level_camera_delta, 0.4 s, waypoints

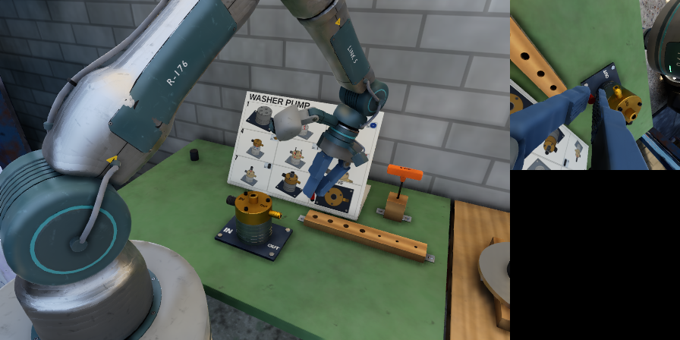R 124 456 650, -40 91 -13, -86 -42 -28, 10. Base. Camera 601, -1 52 85, 100 2 0

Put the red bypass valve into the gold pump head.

R397475505500500503498 B500500500
